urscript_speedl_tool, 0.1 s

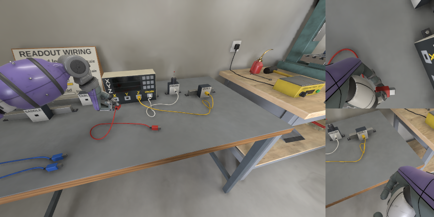R 335 128 175, -59 79 -14, 37 43 83, 15, tips 17 26 107, 17 68 108, 6 44 75, -10 40 66. L -209 298 456, 71 57 41, 54 -82 20, 0, tips 21 -53 120, 22 -76 128, 5 -41 63, -10 -37 59. Base. Camera 381, 0 58 82, 100 0 0

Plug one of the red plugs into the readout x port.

speedl(in_tool([0.000, 0.000, 0.000, 0.00, 0.00, 0.00]), a=5) # right
rq_move(214) # right
set_thumb([0.000, 0.000, 0.000]) # right
set_index([0.000, 0.000, 0.000]) # right
set_middle([0.000, 0.000, 0.000]) # right
set_ring([0.000, 0.000, 0.000]) # right
speedl(in_tool([0.089, -0.033, -0.003, -0.39, 0.36, -0.57]), a=5) # left
rq_move(255) # left
set_thumb([0.000, 0.000, 0.000]) # left
set_index([0.000, 0.000, 0.000]) # left
set_middle([0.000, 0.000, 0.000]) # left
set_ring([0.000, 0.000, 0.000]) # left
set_base([0.000, 0.000, 0.00])
